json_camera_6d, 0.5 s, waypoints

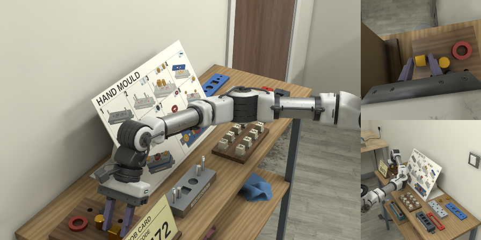R -152 253 1157, -22 97 10, -90 -24 37, 37. Camera 894, -1 -84 -55
{"arm": {"position": [-0.152, 0.253, 1.157], "rotation": [-0.383, 0.010, -0.924, -0.898, -0.238, 0.370], "gripper": 0.037}}

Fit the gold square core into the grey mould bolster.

{"arm": {"position": [-0.152, 0.238, 1.148], "rotation": [-0.383, 0.010, -0.924, -0.898, -0.238, 0.370], "gripper": 0.000}}
